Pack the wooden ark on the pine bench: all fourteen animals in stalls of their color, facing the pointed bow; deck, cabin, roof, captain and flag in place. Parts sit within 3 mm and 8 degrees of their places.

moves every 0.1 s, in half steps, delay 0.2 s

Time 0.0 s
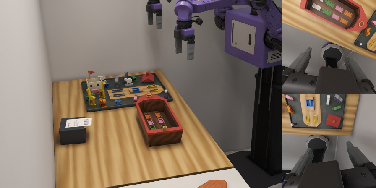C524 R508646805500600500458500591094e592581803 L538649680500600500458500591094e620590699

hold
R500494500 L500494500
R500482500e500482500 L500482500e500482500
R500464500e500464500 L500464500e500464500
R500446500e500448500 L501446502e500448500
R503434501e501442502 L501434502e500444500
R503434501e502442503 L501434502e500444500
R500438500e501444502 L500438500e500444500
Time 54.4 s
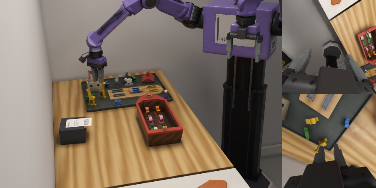C524 R430695732500600500581500441027e498592735 L585627601500600500413500549094e639569664

R460630553501512502500
R472606536499508503500
R485564518499504503500
hold
R502506499
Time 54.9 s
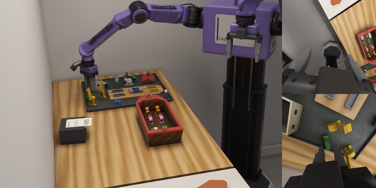C524 R417716749501600500572500431027e487615745 L584627601500600500413500549094e639569664

hold
hold
hold
hold
R499500498
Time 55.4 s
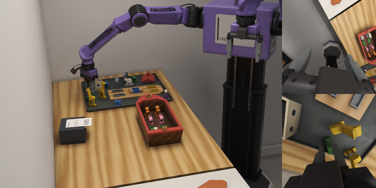C524 R417718749500600500572500430027e487616746 L585627601500600500413500549094e639569664

R501500497
hold
hold
hold
hold
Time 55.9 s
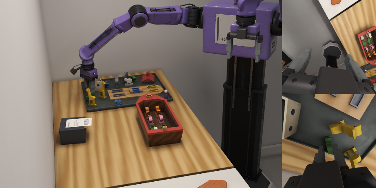C524 R417718749500600500572500430027e487616745 L585627601500600500413500549094e639569664

R500512500
R500524500
R501534502
R500534500
R500528500
R500518500
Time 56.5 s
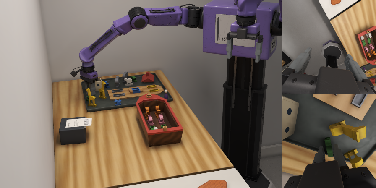C524 R417723749500600500572500430027e486620746 L585627601500600500413500549094e639569664

hold
hold
hold
R500500500500500500473
hold
hold
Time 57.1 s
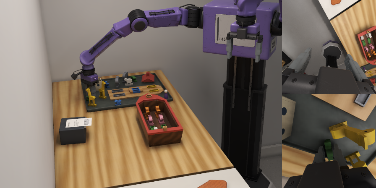C524 R417725749500600500572500430027e486622746 L585627601500600500413500549094e639569664

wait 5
R501498502
hold
hold
hold
R502466499
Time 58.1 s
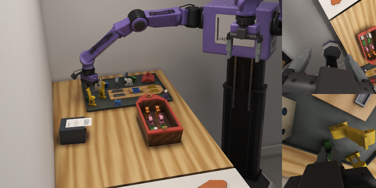C524 R417725749500600500572500430015e486622746 L585627601500600500413500549094e639569664

R504430495
R511386484500496500500e522402475
R526358473502492499500e535380469
R542348453502486499500e550370460
R560358433502482499500
R582402408501474497500
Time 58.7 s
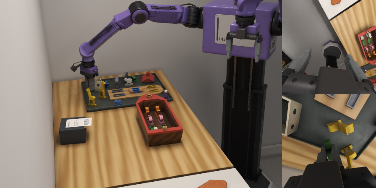C524 R419708746499600500574500432015e491603742 L585627601500600500413500549094e639569664

R601448385501468497500
R613486370501462497500
R618504363502460499500
R619510362502460499500
R620512363501460497500
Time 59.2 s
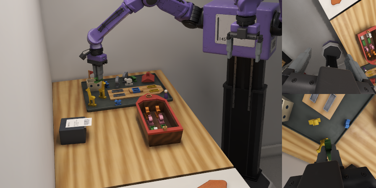C524 R437692726499600500586500448015e506586730 L585627601500600500413500549094e639569664

R620512363499460498500
R620512363499460498500
R620512363499460498500
R619512364499460498500
R618512363499460498500
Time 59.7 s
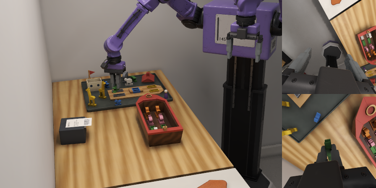C524 R462694698500600500597500474015e521582717 L585627601500600500413500549094e639569664

R618512363500460500500
R618514363500460500500
R615520366500462500500
R603534381499466498500
R587544400499472498500
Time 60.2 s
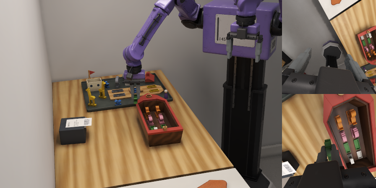C524 R486697670500600501600500503015e536586707 L585627601500600500413500549094e639569664

R556538435497482499500
R530524468497490499500
R508508490
hold
hold
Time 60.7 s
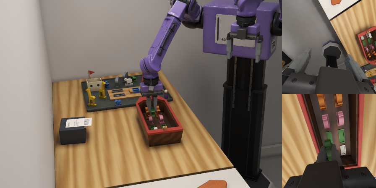C524 R500704654500600500598500518015e540592702 L585627600500600500413500549094e639569664

hold
R500528500
R500556500
R500580500
R498584501
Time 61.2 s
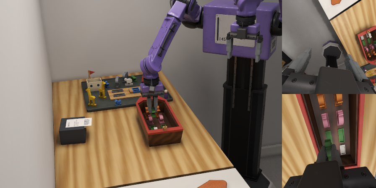C524 R500705654500600500598500519015e539594701 L585627601500600500413500549094e639569664

R500572500
R500554500
R500536500
R500524500
R501518502
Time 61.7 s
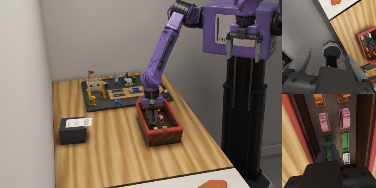C524 R500720654500600500598500519015e536604698 L585627601500600500413500549094e639569664

R501514502
R500510500
hold
hold
hold
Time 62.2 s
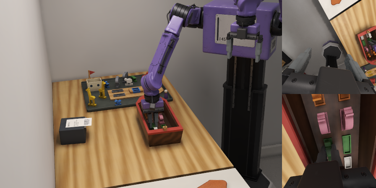C524 R500724654500600500598500519015e536606697 L585627601500600500413500549094e639569664

R500500500500500500512
hold
hold
hold
R500482500
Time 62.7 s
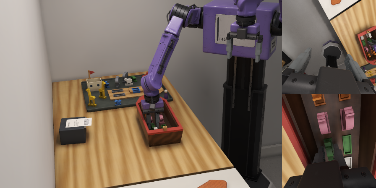C524 R500724654500600500598500519027e536606697 L585627601500600500413500549094e639569664

R500452500
R494416506500502500500
R484386517500508500500
R459388541502518499503
R426414575502532499500
R404450608502544499500
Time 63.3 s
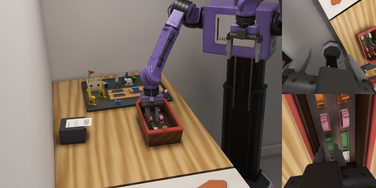C524 R498710655500600500599500517027e538594701 L585627600500600500413500549094e639569664

R393478628502550499500
R398492640500554500500
R406498649500554500500
R416498654501554502500
R425500658503552501500
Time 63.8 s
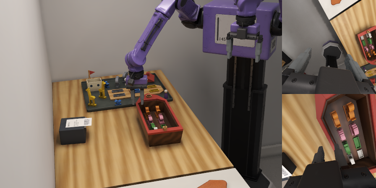C524 R479702678500600500599500485030e527586710 L585627601500600500413500549094e639569664

R435500662503552501500
R441502665500554500500
R449502667500554500500
R458502669500554500500
R469502671503552501500
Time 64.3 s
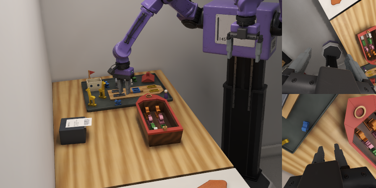C524 R464702710500600500586500450030e516582722 L585627601500600500413500549094e639569664

R477502673503552501500
R487502674503554501500
R497502675500554500500
R507508674500554500500
R518516672500552500500
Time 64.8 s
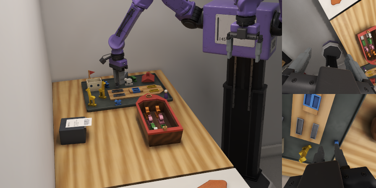C524 R458702745500600500561500421030e506580737 L585627601500600500413500549094e639569664

R529526670503552501500
R538536666503552501500
R545546651503548501500
R548556628500540500500
R539552591500530500500
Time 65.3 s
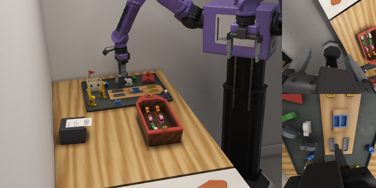C524 R462706780500600500528500404030e498582756 L585627601500600500413500549094e639569664

R525536553
hold
hold
hold
hold
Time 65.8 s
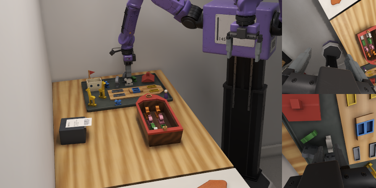C524 R468714795500600499512499401030e495586765 L585627601500600500413500549094e639569664

R499522498
R499542498
R501554497
R500546500
R500532500
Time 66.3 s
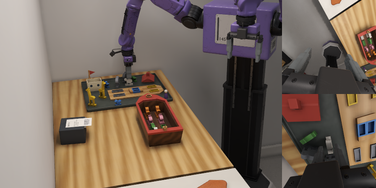C524 R468717795500600500512500401030e494588766 L585627601500600500413500549094e639569664

R500518500
R502508499
hold
hold
R500500500500500500470
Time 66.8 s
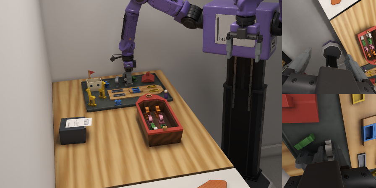C524 R468724795500600500512500401030e491592769 L585627601500600500413500549094e639569664

hold
hold
hold
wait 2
R499470498500498500500e513476490
R495440491500492500500e524454474
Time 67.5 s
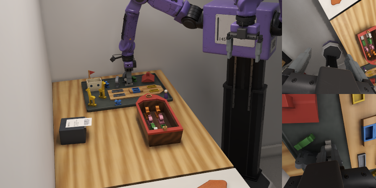C524 R468724794500600500512500401015e491592769 L585627601500600500413500549094e639569664

R481412460500466500500e536436448
R468406424500436500500e542436430
R457414391502410499500e544444422
R456426374502398499500e542454427
R461436367502394499500
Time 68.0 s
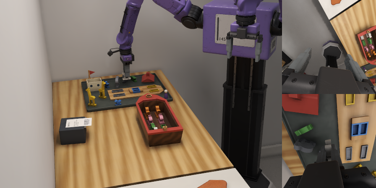C524 R465711787500600500533500406015e496584763 L585627601500600500413500549094e639569664

R470444366499394498500
R479458365499394498500
R485472364499394498500
R493486361498394501500
R497494361498394501500
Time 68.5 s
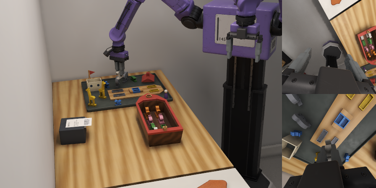C524 R458698758500600501592500460015e506575747 L585627601500600500413500549094e639569664

R504498361497394499500
R510498363499394498500
R517498363499394498500
R524498363500394500500
R530498365498394501500
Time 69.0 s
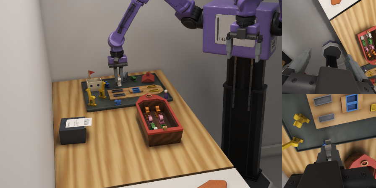C524 R459697729500600501594500534015e509576740 L585627601500600500413500549094e639569664

R535498366498394501500
R541498367499394498500
R545498370499394498500
R550498371500394500500
R554498373500394500500e503518470
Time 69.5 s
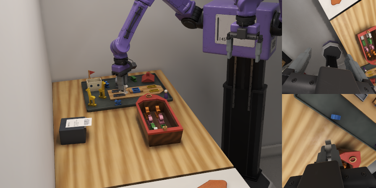C524 R466697702500600501544500590015e511578732 L585627601500600500413500549094e639569664

R559498375498394501500
R565498376499394498500
R570500380499394498500
R574500382499394498500
R578500387500394500500
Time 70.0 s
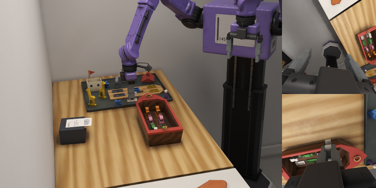C524 R478697676500600501470499595015e512583725 L585627601500600500413500549094e639569664

R582500389498394501500
R587500393498394501500
R592500397499396498500
R598506403499396498500
R602512410499396498500
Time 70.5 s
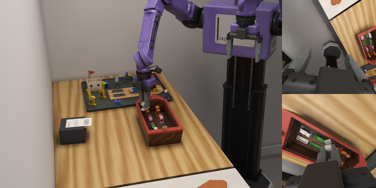C524 R495697654499600500413499549015e515589716 L585627601500600500413500549094e639569664

R600528422499402498500
R591536438500416500500
R563532461500444500500
R534520479
R510506494497490499500
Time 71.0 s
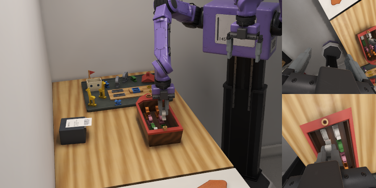C524 R513701640500600501401500490015e519597708 L585627601500600500413500549094e639569664

hold
hold
hold
R500526500e494522494
R502554499
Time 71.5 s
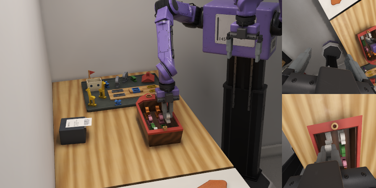C524 R516703638500600500402500482015e520599707 L585627601500600500413500549094e639569664

R500578500
R499580498
R500570500
R500552500
R501534502
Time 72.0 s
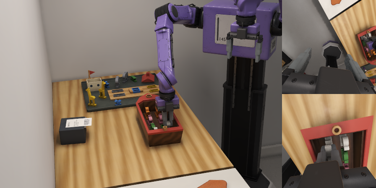C524 R516716638500600500402501482015e520609703 L585627601500600500413500549094e639569664

R500522500
R501518502
R500516500
hold
hold
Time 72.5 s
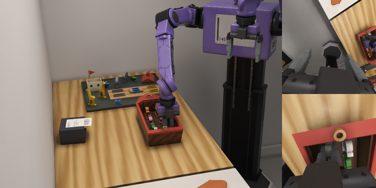C524 R516722638500600500402500482015e520613702 L585627601500600500413500549094e639569664

hold
hold
R500500500500500500512
hold
hold
hold
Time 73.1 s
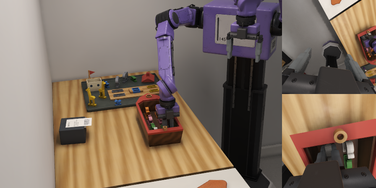C524 R516722638500600500402500482027e521613702 L585627601500600500413500549094e639569664

R500484500
R500454500
R490418504500504500500
R474390511500512500500
R445394533500526500503
R411420561500544500500e457430559
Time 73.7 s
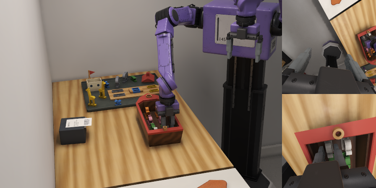C524 R516717638500600500402500482027e520609703 L585627600500600500413500549094e639569664

R384454590502560499500
R375480609502568499500
R377494624502572499500
R386498633502572499500
R396498641503572501500
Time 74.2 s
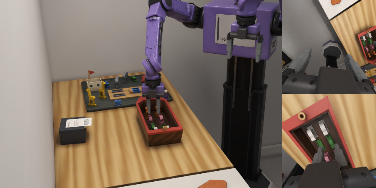C524 R496702652500600500402500517030e510593718 L585627601500600500413500549094e639569664

R405498644501570502500
R411500650501570502500
R418500653500572500500e471470583
R424500656502572499500
R431500659502572499500
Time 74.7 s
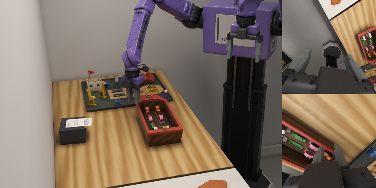C524 R475701681500600500422500563030e504585733 L585627601500600500413500549094e639569664

R439502661502570499500
R447502666503570501500
R455502668503570501500
R463502670501572502500
R470502670500570500500
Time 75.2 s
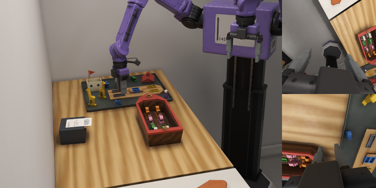C524 R462702710500600500458501591030e500581747 L585627601500600500413500549094e639569664

R479502672500572500500
R489500673502570499500
R499500674503570501500
R509502672503570501500e513488553
R521502672503572501500e512490535
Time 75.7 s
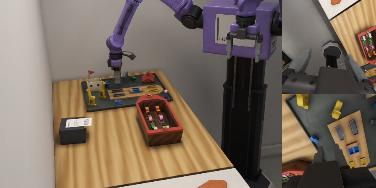C524 R456702749500600499513501599030e501577765 L585627601500600500413500549094e639569664

R531504671502572499500e507494519
R541506667502570499500e502500511
R551514664502570499500e494508513
R562520659503570501500e489518516
R569530643503566501500e479528520
